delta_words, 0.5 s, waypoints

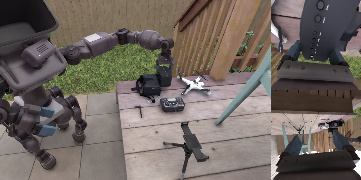R -324 510 418, 71 64 29, -44 8 90, 94. L 208 583 950, 0 100 -8, -99 -1 -11, 83. Camera 1483, 1 63 78, 100 -2 0

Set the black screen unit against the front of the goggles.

R right 0 L left 3 away 1 tipaway 1 cw 2 close 10
